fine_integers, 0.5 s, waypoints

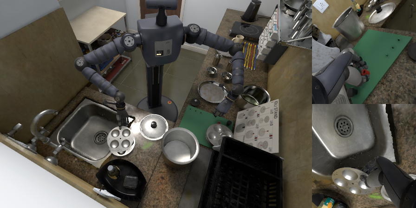R 469 -401 49, 90 -18 -40, -39 7 -92, 0, tips 15 43 123, 22 54 126, 4 56 123, -12 56 121, -27 53 108. L 544 294 75, -1 0 -100, -47 88 1, 16, tips 15 -31 124, 24 -62 125, 6 -62 126, -10 -40 66, -21 -39 60. Base. Camera 1012 -303 1028, -56 16 -81, 26 96 1
46878,-40119,4924,-13813,16764,-11023,0,1546,4332,12271,2172,5396,12564,419,5583,12294,-1210,5638,12076,-2750,5257,10797,54384,29389,7470,7658,-30372,-100,1569,1490,-3133,12435,2361,-6216,12532,590,-6189,12587,-1038,-4014,6621,-2142,-3853,5967,0,0,0

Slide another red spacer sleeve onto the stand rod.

46097,-39971,9273,-11377,13893,-13304,0,2103,8050,9926,1872,2696,11164,419,4883,11994,-1153,5268,11945,-2733,5313,10880,62746,26640,14762,6817,-30266,-242,1378,1477,-3292,12361,2280,-6171,12545,690,-6088,12486,-1051,-4030,6633,-2111,-3839,5958,-14,-2,-1
